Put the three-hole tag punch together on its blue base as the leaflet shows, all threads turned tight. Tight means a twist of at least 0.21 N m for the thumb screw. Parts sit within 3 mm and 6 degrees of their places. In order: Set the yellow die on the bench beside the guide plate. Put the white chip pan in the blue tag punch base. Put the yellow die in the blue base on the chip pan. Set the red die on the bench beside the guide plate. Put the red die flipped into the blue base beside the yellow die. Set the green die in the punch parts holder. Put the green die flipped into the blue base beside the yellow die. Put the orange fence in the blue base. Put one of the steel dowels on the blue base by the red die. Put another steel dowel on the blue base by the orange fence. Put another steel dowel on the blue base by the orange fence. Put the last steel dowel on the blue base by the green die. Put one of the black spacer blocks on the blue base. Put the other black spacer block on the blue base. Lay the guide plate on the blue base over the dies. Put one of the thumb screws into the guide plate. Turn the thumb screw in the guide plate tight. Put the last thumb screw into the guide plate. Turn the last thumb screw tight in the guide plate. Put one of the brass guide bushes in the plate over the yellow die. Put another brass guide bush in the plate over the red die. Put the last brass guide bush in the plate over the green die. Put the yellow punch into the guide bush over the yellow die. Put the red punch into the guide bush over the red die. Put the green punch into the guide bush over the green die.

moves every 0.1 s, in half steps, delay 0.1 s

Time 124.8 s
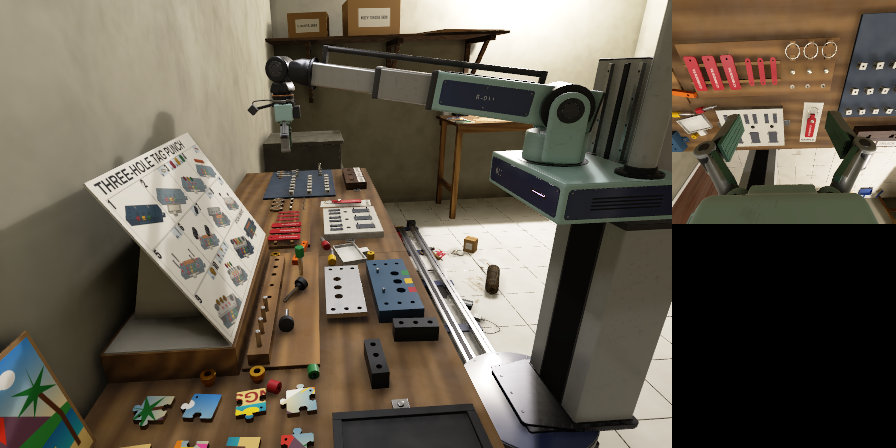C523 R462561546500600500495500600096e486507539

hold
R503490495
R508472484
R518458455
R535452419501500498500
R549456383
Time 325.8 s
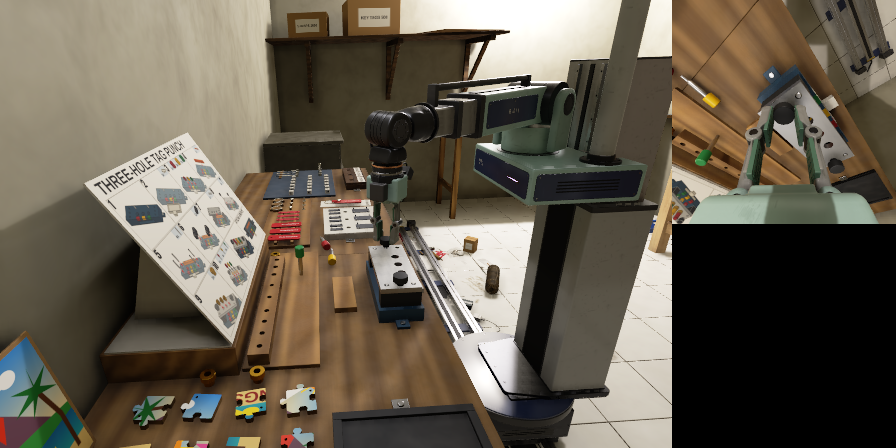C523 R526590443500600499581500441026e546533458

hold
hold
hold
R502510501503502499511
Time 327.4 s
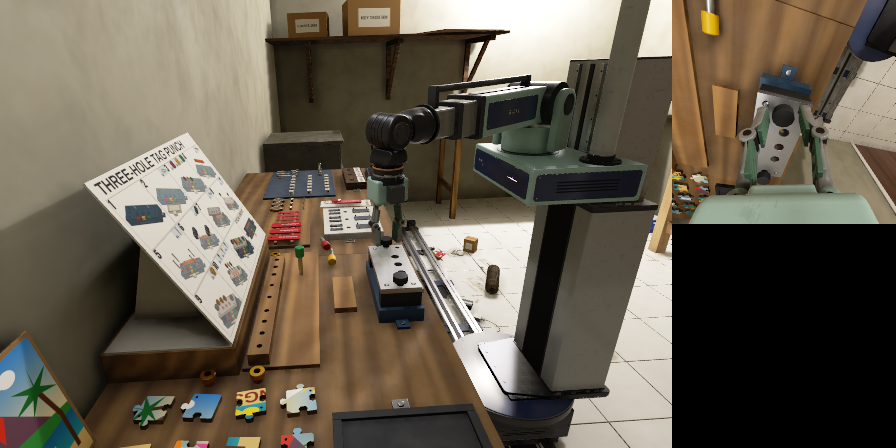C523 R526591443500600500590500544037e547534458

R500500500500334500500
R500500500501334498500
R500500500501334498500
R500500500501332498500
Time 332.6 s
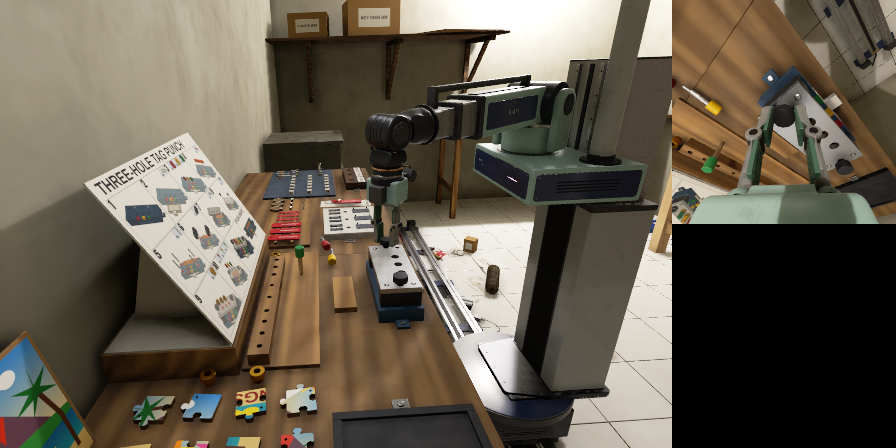C523 R526591443500600500577500436026e546534458

hold
hold
R500502500500500500511
hold
hold
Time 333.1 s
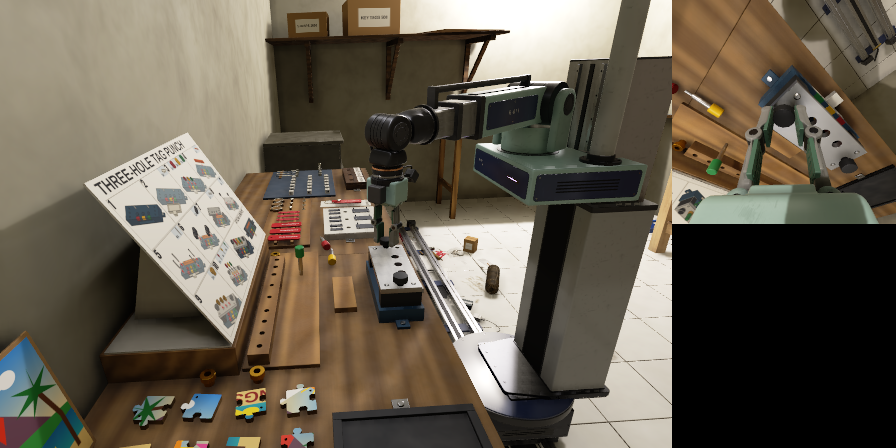C523 R526591443500600500575500434026e546534458

hold
R500500500500490500500
R500498500500448500500
R500498500500400500500
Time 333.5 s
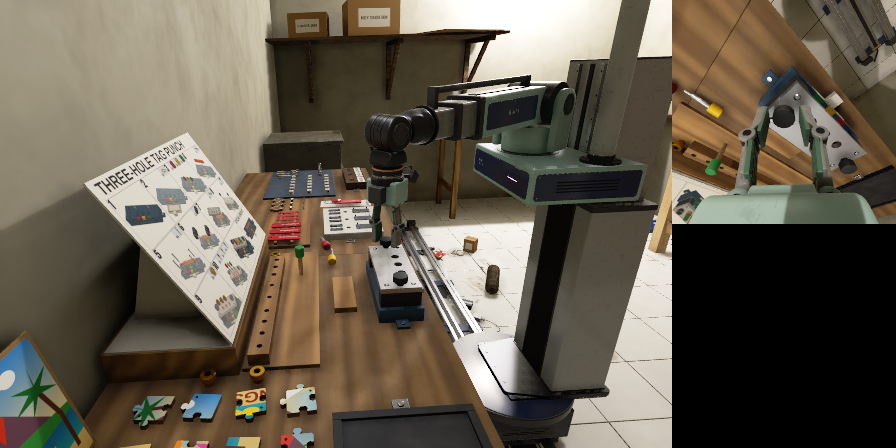C523 R526592443500600500577500436037e546534458

R500498500500362500500
R500500500500344500500
R500500500500338500500
R500500500500334500500
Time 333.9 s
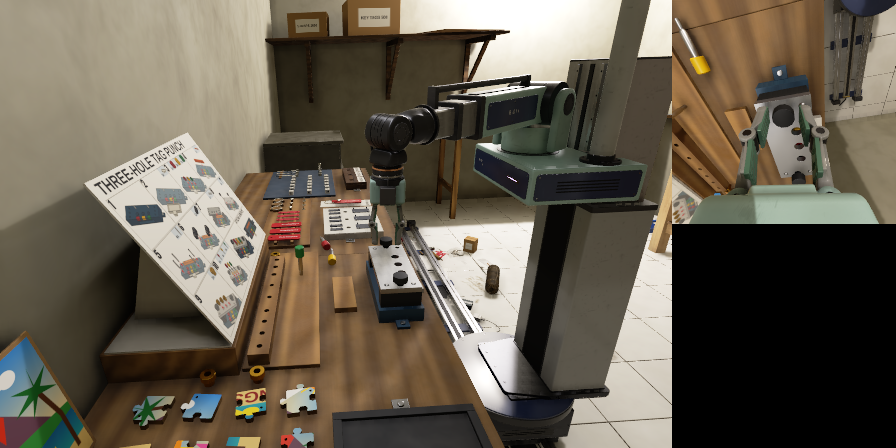C523 R526591443500600500600500501037e547534458

R500500500500334500500
R500500500500334500500
R500500500500334500500
R500500500500334500500
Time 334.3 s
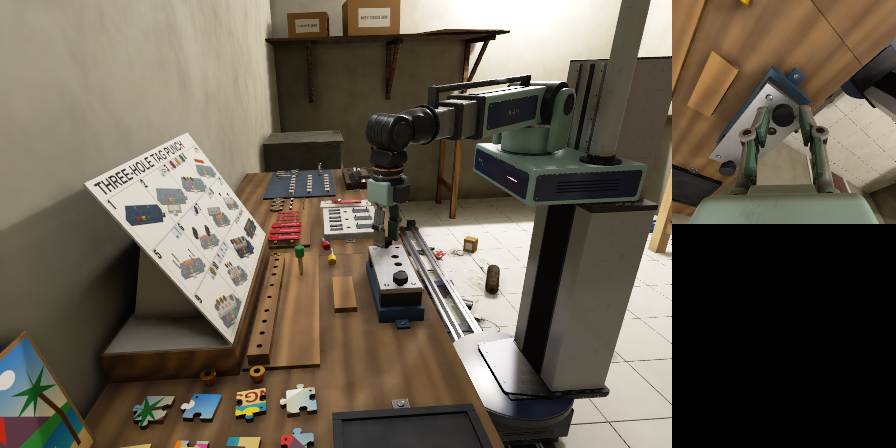C523 R526591443500600500562500578037e547534458

R500500500501332498500
R500500500501332498500
R500500500500332500500
R500500500500334500500
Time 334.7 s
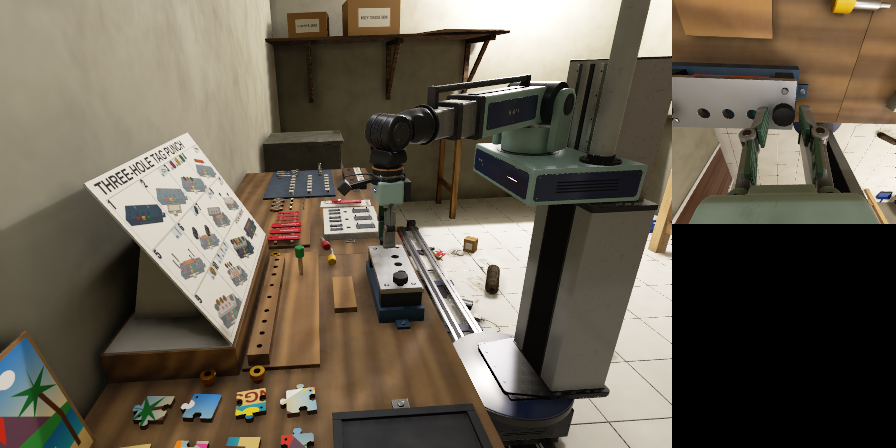C523 R526591443500600500477500597037e547534458

R500500500500334500500
R500500500500334500500
R500500500500334500500
R500500500500334500500
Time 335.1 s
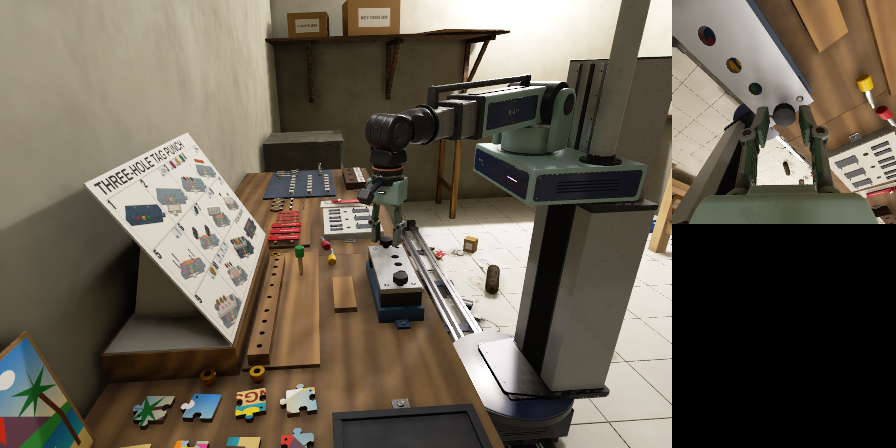C523 R526591443500600500410500543037e547534458

R500500500500334500500
R500500500500332500500
R500500500500332500500
R500500500500332500500
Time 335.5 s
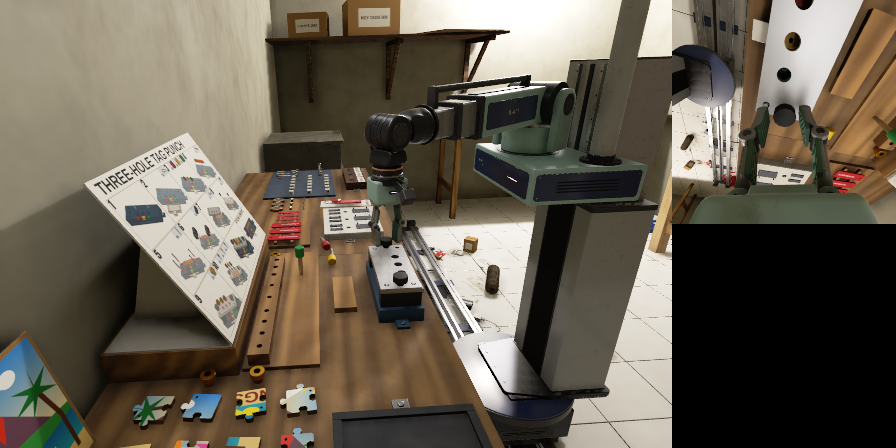C523 R526591443500600500410500456037e546534458

R500500500500334500500
R500500500500334500500
R500500500500334500500
R500500500500342500479
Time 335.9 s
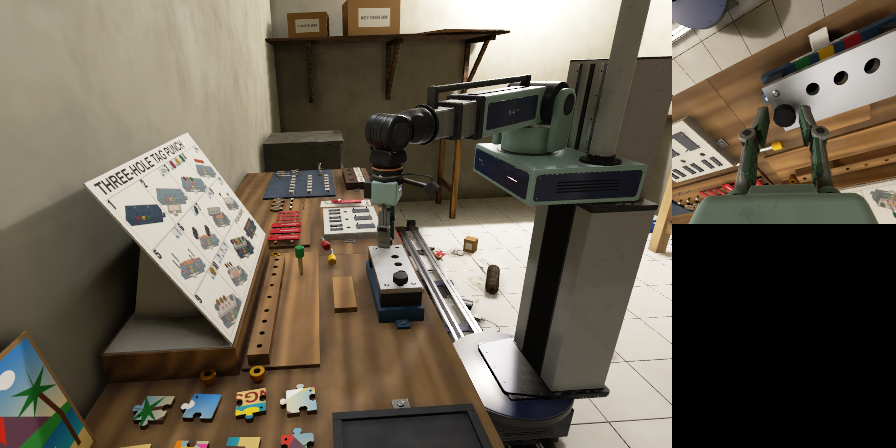C523 R526591443500600500479500402037e546534458

R500500500500384500500
R500500500500432500500
hold
R500500500500498500500
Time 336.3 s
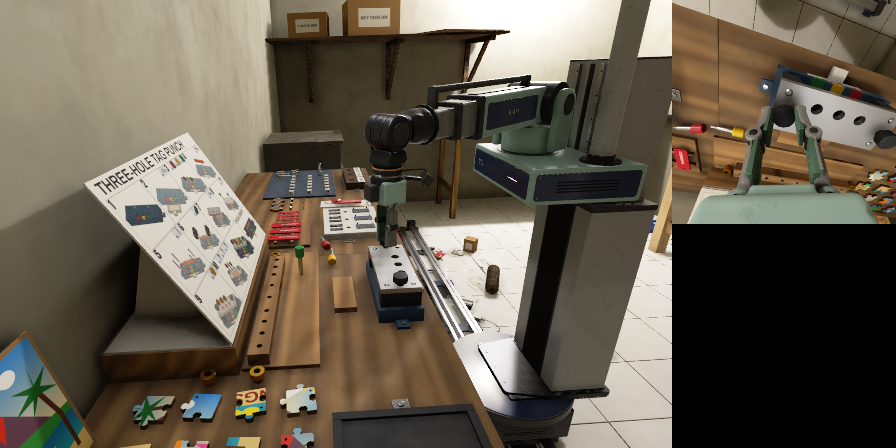C523 R526591443500600500538500407026e546534458

R500502500500546500500
R500502500500598500500
R500502500500638500500
R500502500500656500500
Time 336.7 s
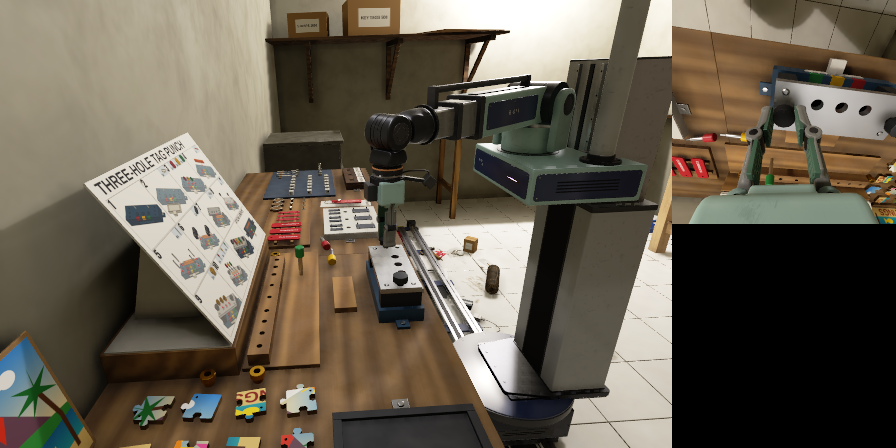C523 R526591443500600500512500401026e546534458

R500502500500664500500
R500502500500666500500
R500502500500666500500
R499502502500666500500
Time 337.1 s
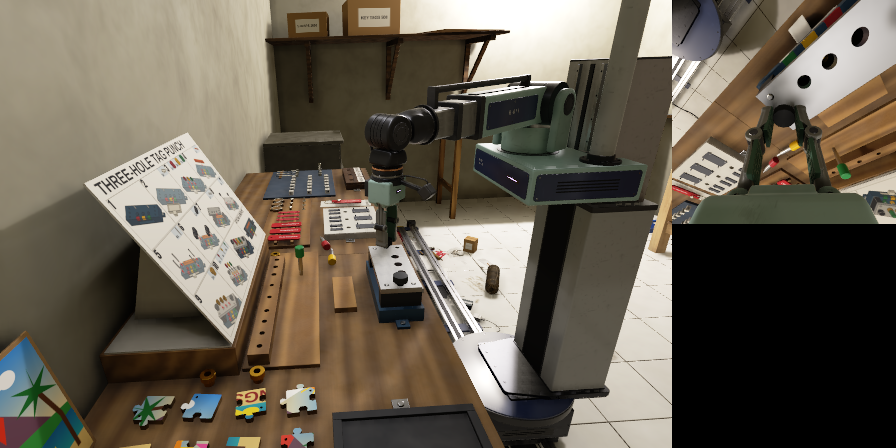C523 R526591443500600500432500427026e546534458

R501502503500666500500
R501502503500668500500
R501502503500668500500
R502502501500668500500
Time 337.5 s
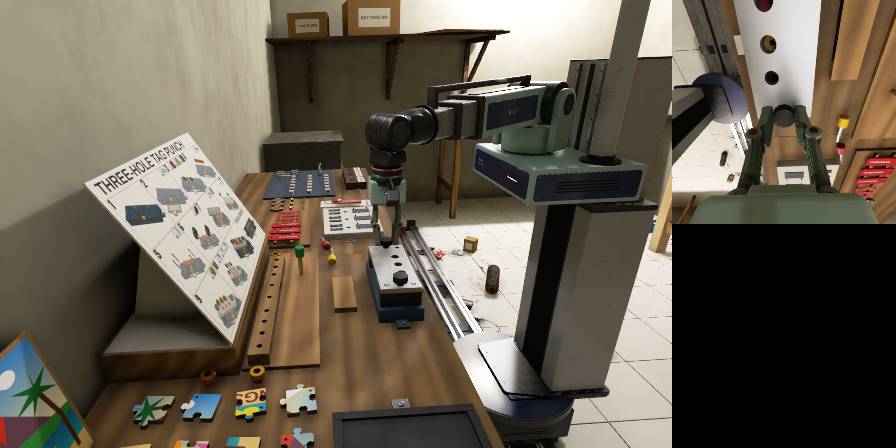C523 R526591443500600500400500508026e546534458

R502502501500666500500
R502502501500666500500
R502502501500666500500
R502502501501668498500
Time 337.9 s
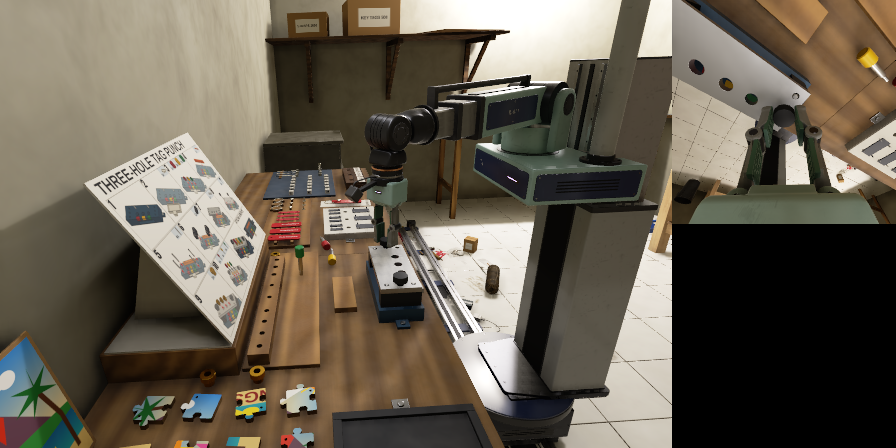C523 R526591443500600500444500583026e546534458

R502502501501668498500
R502502501500668500500
R502502501500666500500
R503502499500666500500
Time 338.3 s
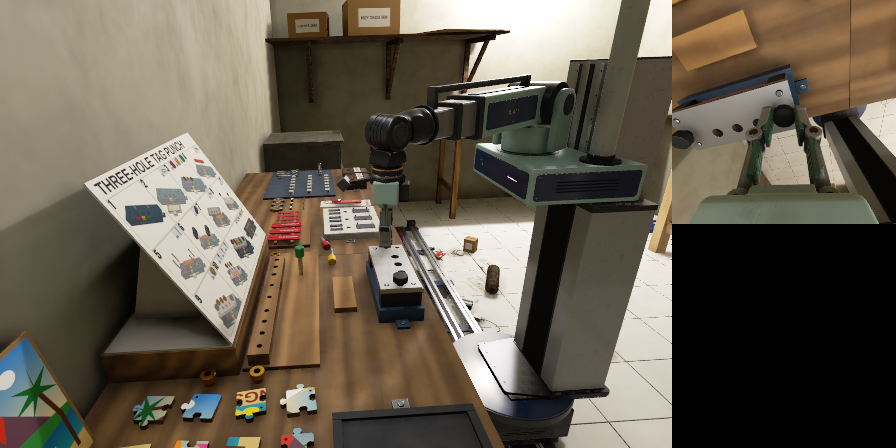C523 R526592443500600500531500595026e546534458

R503502499500666500500
R503502499500666500500
R503502499498666499500
R503502499498668499500
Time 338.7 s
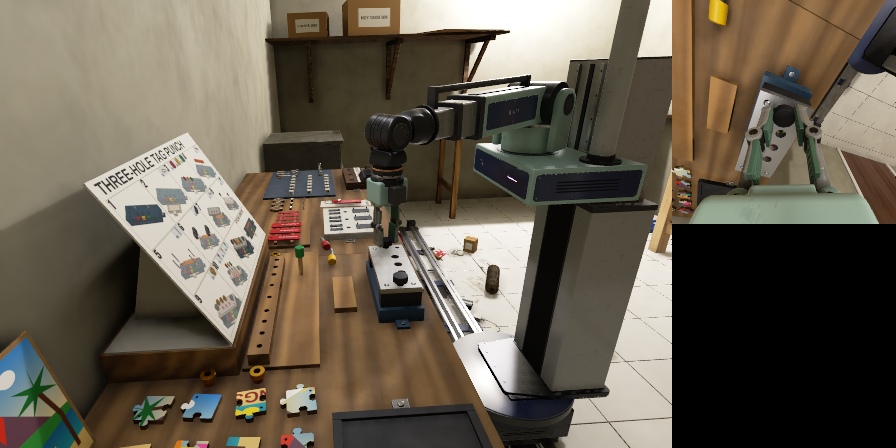C523 R526592443500600500593500536026e546534458

R503502499498668499500
R501502498500660500500
R501502498500616500500
R501502498500568500500
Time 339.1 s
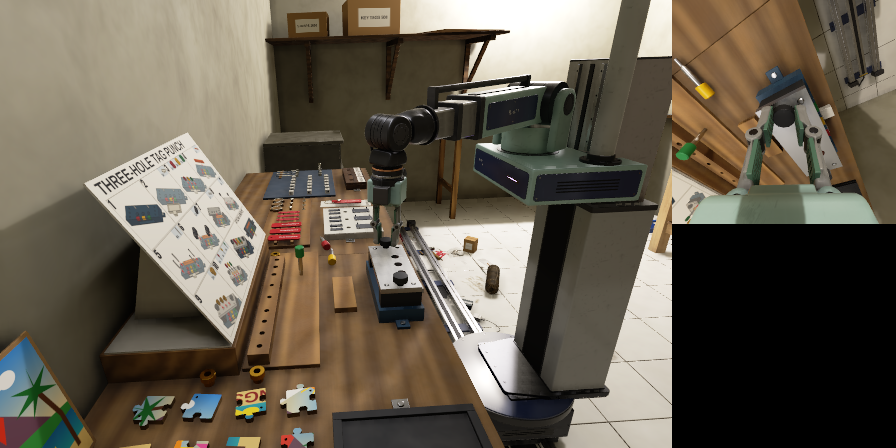C523 R526592443500600500587500451026e546534458

hold
hold
hold
hold
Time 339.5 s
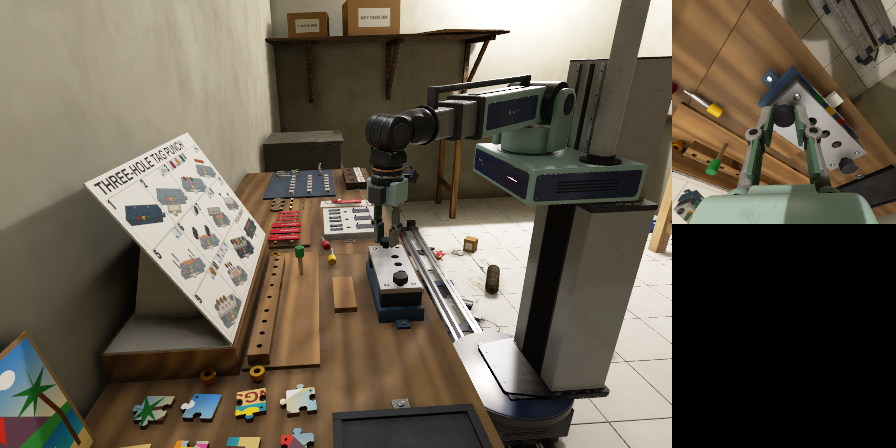C523 R526592443500600500575500434026e547534458

R500502500500500500511
hold
hold
R500500500
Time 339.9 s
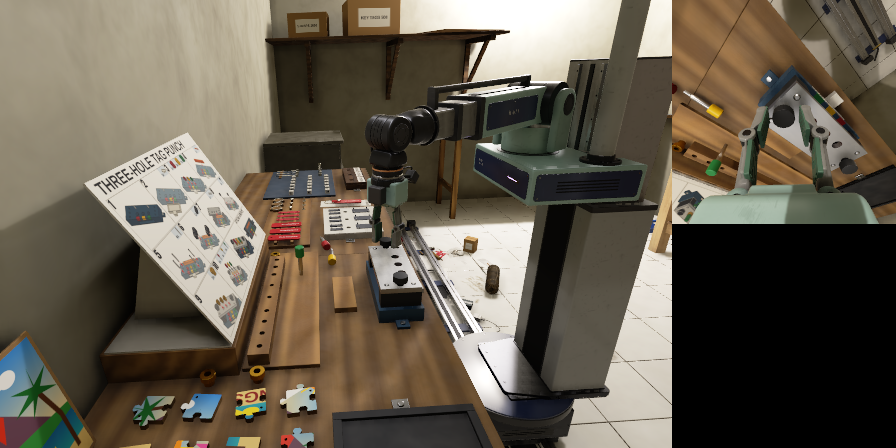C523 R526592443500600500575500434037e547534458

R500498500500490500500
R500498500500448500500
R500500500500400500500
R500500500500362500500
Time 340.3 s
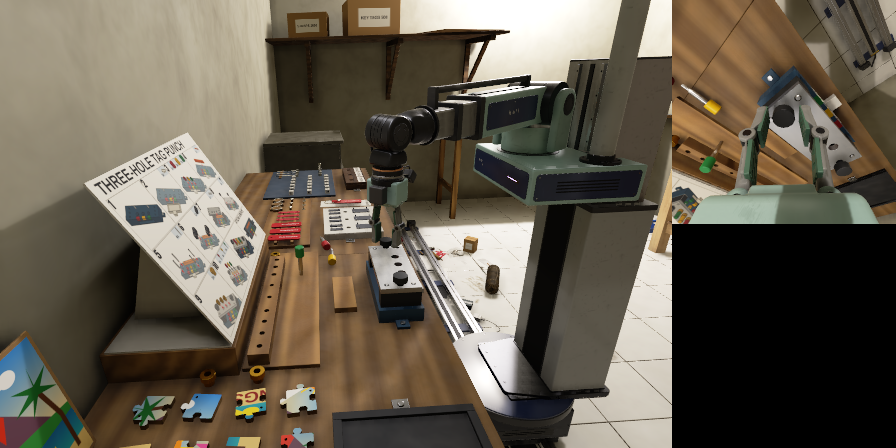C523 R526592443500600500583500444037e547534458

R500500500500344500500
R500500500500338500500
R500500500500334500500
R500500500500334500500
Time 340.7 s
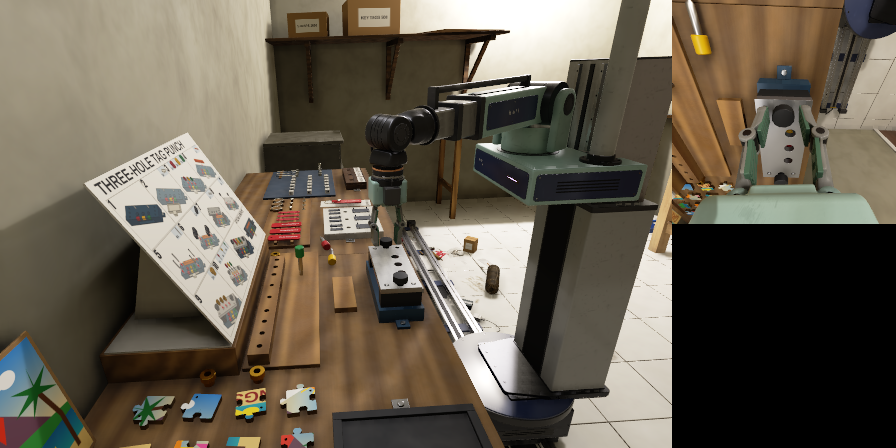C523 R526592443500600500597500523037e547534458

R500500500500334500500
R500500500500334500500
R500500500500334500500
R500500500500334500500
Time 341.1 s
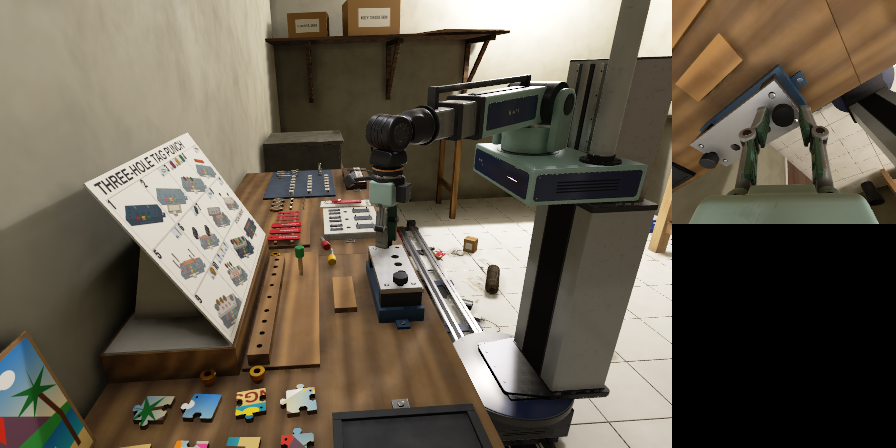C523 R526592443500600500543500590037e547534458

R500500500500332500500
R500500500500332500500
R500500500500332500500
R500500500500334500500
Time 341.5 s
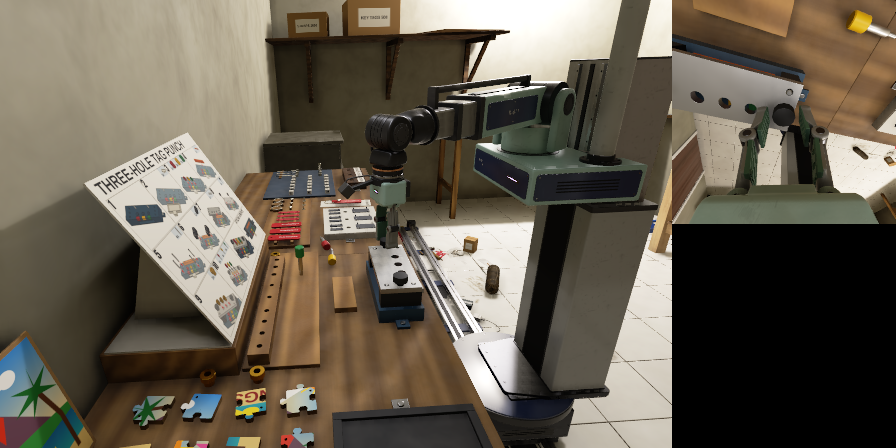C523 R526592443500600500456500590037e547534458

R500500500502334501500
R500500500502334501500
R500500500500334500500
R500500500500334500500
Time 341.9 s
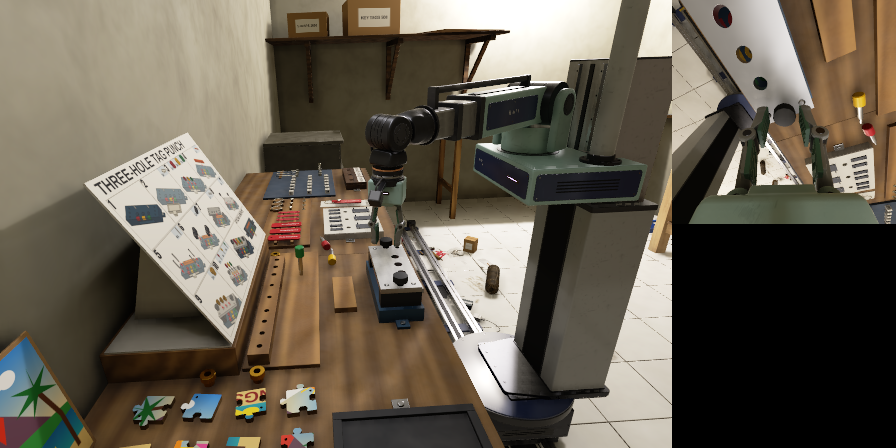C523 R526592443500600500402500522037e547534458

R500500500500334500500
R500500500500332500500
R500500500500332500500
R500500500500332500500
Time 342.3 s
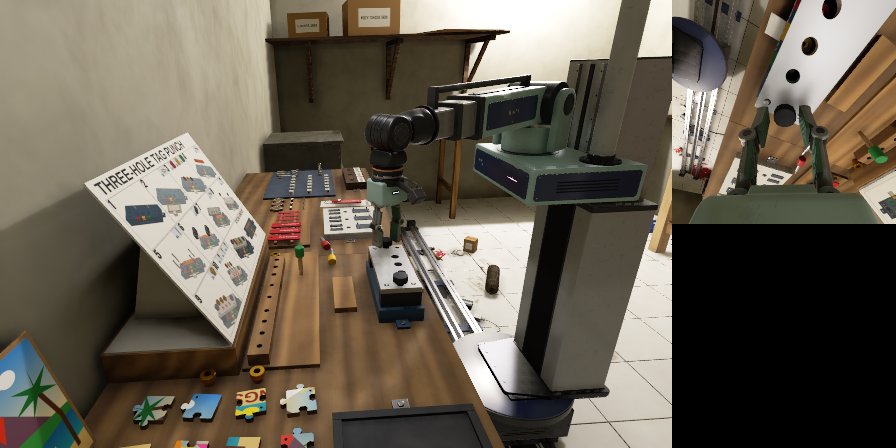C523 R526592443500600500422500437037e547534458

R500500500500334500500
R500500500500334500500
R500500500500342500479
R500500500500384500500
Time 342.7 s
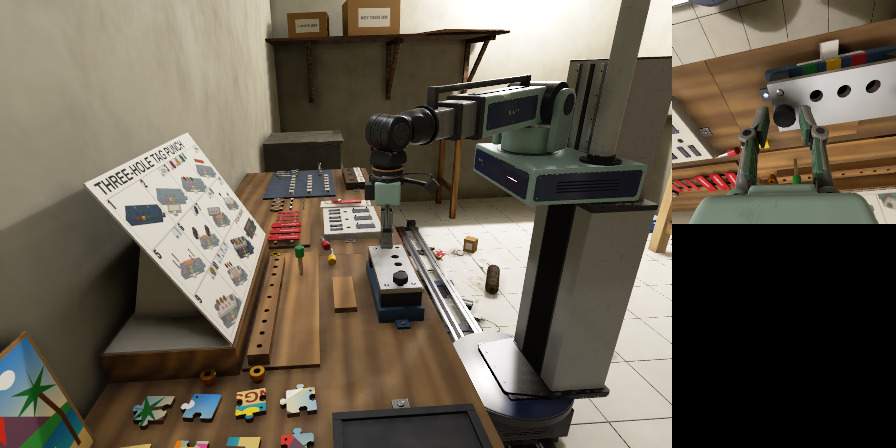C523 R526592443500600500501500400037e546534458

R500500500500432500500
hold
R500500500500498500500
R500500500500546500500
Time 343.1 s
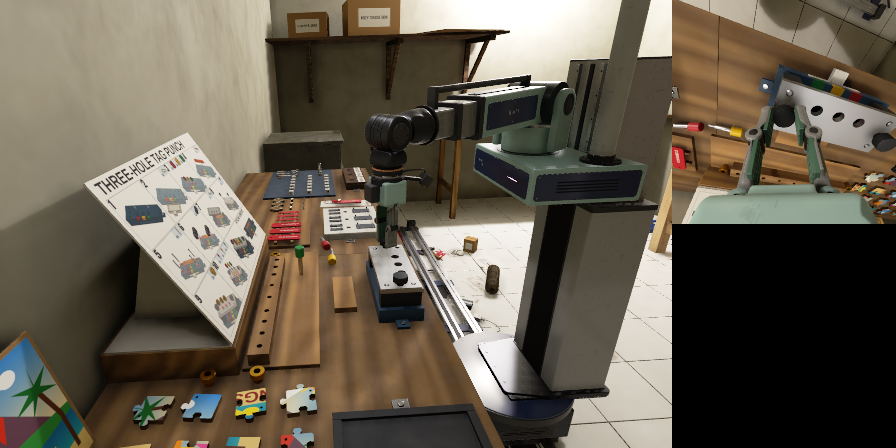C523 R526592443500600500540500408026e546534458

R500502500500598500500
R500502500500638500500
R500502500500656500500
R500502500500664500500
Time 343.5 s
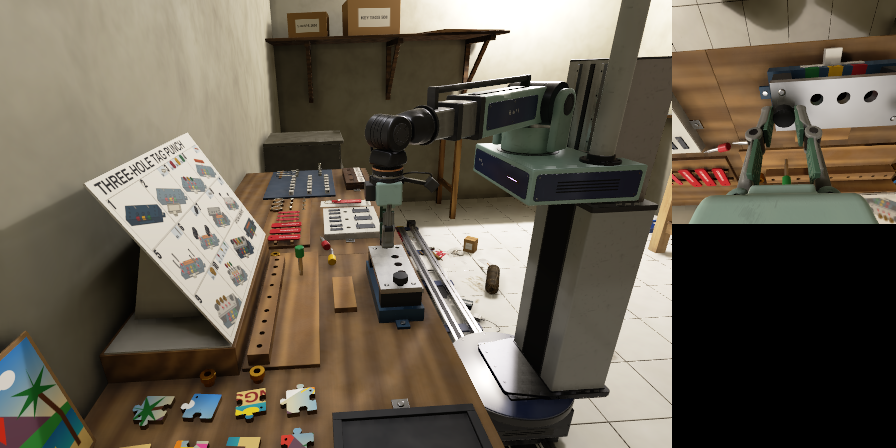C523 R526592443500600500491500400026e546534458

R500502500500666500500
R500502500500666500500
R499502502500666500500
R501502503500666500500
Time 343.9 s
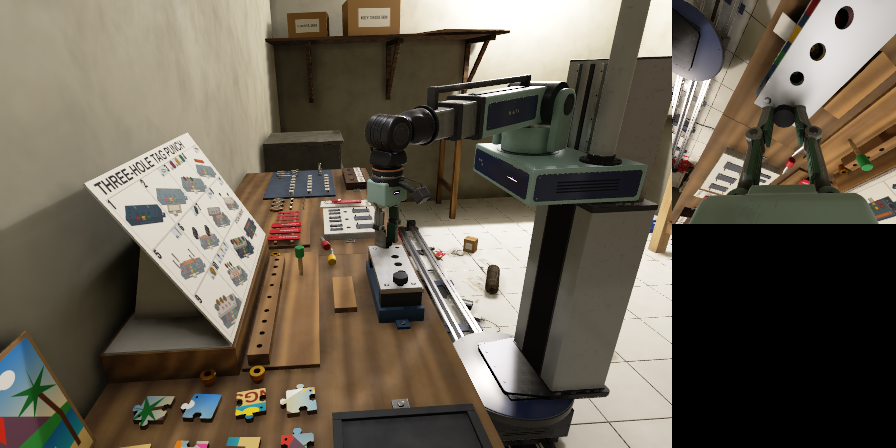C523 R526592443500600500417500444026e546534458

R501502503500668500500
R501502503500668500500
R501502503500668500500
R502502501500666500500
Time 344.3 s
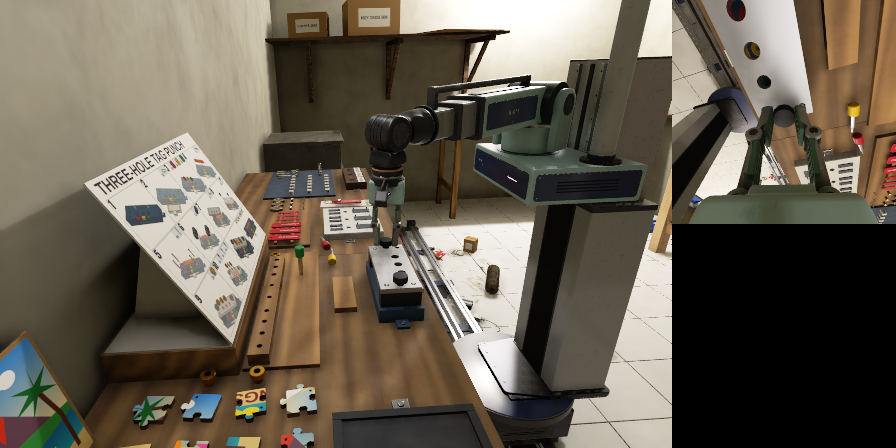C523 R526592443500600500405500530026e546534458

R502502501500666500500
R502502501500666500500
R504502502500668500500
R504502502500668500500
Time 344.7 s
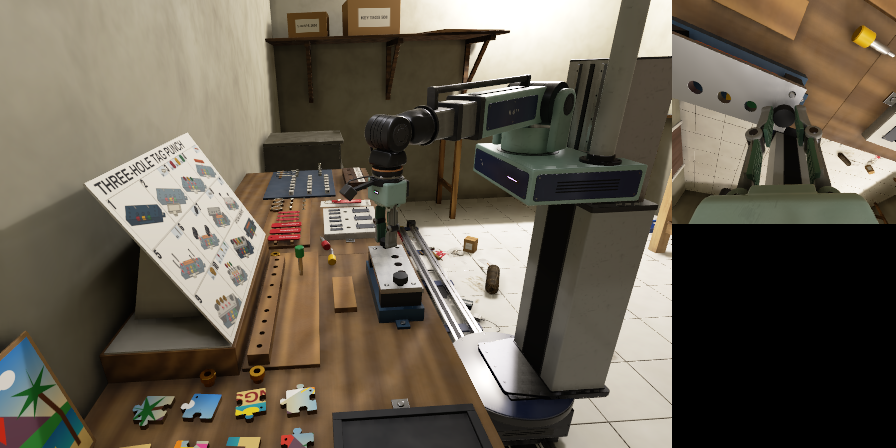C523 R526592443500600500464500593026e546534458

R504502502500668500500
R502502501498666499500
R503502499498666499500
R503502499498666499500
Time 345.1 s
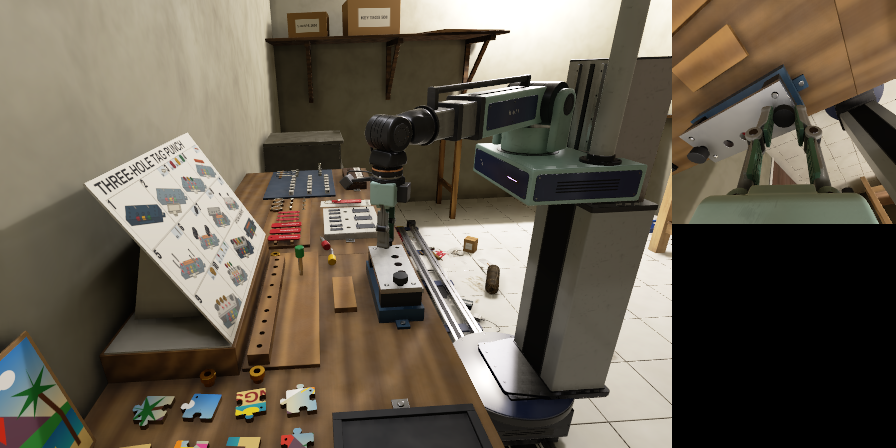C523 R526592443499600500551500586026e547534458

R503502499498666499500
R503502499498668499500
R503502499498668499500
R503502499500668500500
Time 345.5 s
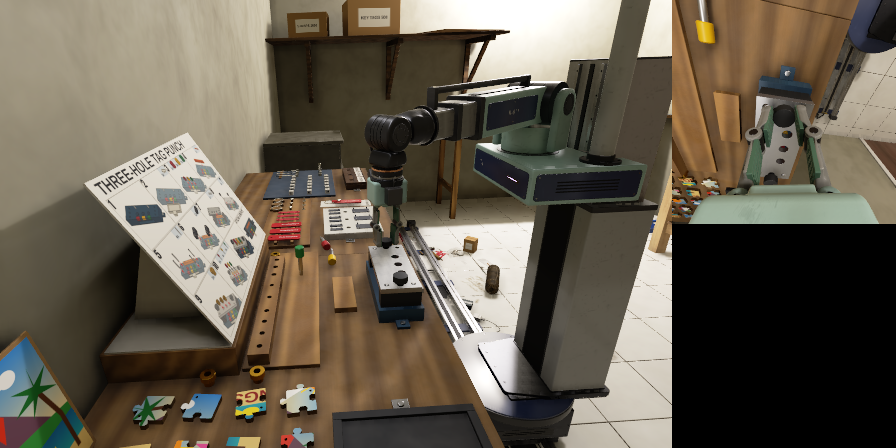C523 R526592443500600500599500514026e546534458

R501502498500658500500
R501502498500616500500
R501502498500568500500
hold
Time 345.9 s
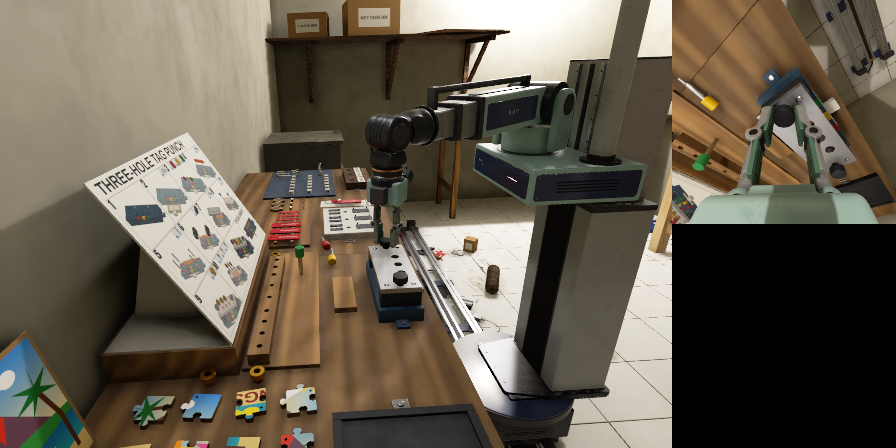C523 R526592443500600500580500440026e546534458

hold
hold
hold
R500500500500500500511
hold
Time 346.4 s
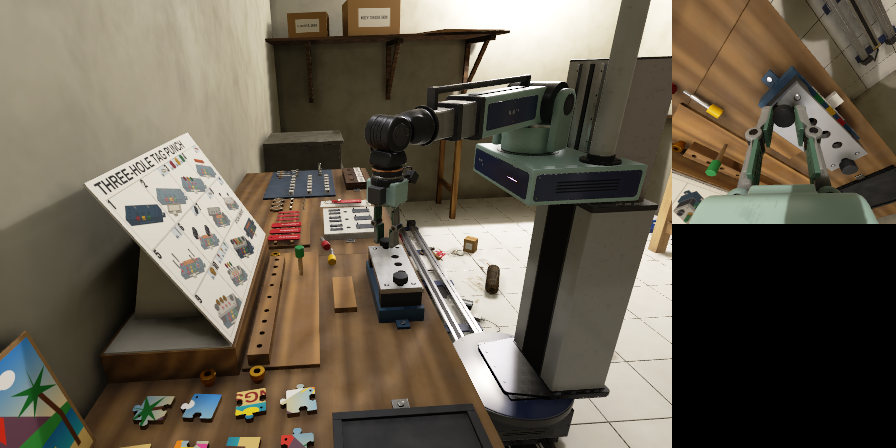C523 R526592443500600500575500434026e546534458

hold
hold
R500500500500490500500
R500500500500450500500
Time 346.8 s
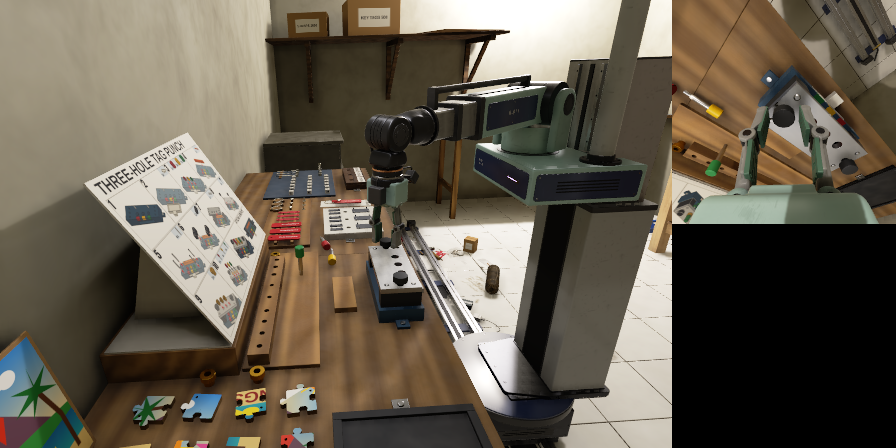C523 R526592443500600500575500434037e546534458

R500500500500400500500
R500500500500362500500
R500500500500344500500
R500500500500338500500
